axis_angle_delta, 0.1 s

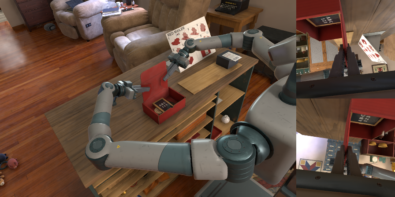R 683 -30 166, -1 89 -45, -100 -1 0, 7. L 683 102 165, -1 -89 -45, 100 -2 0, 8. Base. Camera -42 589 863, 62 -42 -66, -63 -77 -10

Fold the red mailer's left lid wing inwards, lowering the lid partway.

right position: -0.5 0.1 -0.1; rotation: -0.03 -0.99 -0.12 4.0; gripper: 0.0
left position: -0.5 0.2 -0.1; rotation: -0.03 -0.97 0.24 4.1; gripper: 0.6
base: 0.0 0.0 0.0
